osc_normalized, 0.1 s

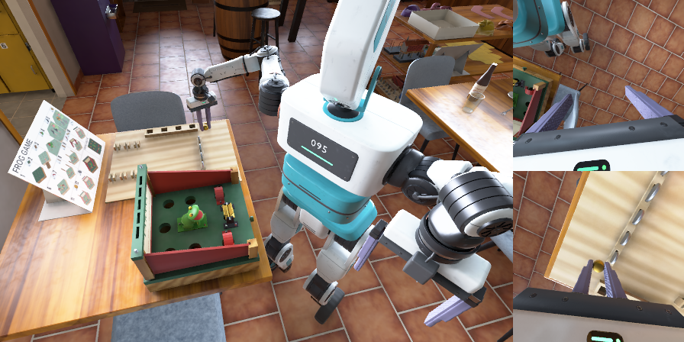R 26 -676 81, 0 -1 -100, 97 -23 0, 27. L 319 304 419, 0 0 -100, 0 100 0, 128. Base. Camera 647 256 939, -50 -47 -73, -70 71 2

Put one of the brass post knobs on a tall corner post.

[0.104, 0.087, 0.070, -0.002, 0.001, 0.093, 0.74, 0.000, 0.000, 0.000, 0.000, 0.000, 0.000, -1.00, 0.000, 0.000, 0.000]
